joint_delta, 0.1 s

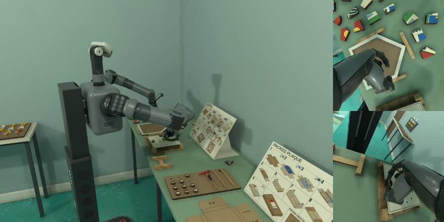R joints 61 37 -67 84 110 -80 -87, 495 -26 88, -2 2 -100, -74 67 3, 10, tips 17 28 107, 26 64 109, 6 44 64, -13 42 57. L joints 71 77 -94 90 102 -53 111, 601 355 108, 8 -70 -71, -8 -71 70, 14, tips 17 -25 107, 26 -68 109, 6 -44 74, -13 -40 67. Torso joints 706. Base. Camera -291 -1381 830, 46 83 -32, 87 -49 -2

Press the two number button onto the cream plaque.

R528401496370491494472490t501505498i500494498m500500501r500500500 L500501500501500500501499t500500500i500501500m500500500r500500500 B500500500
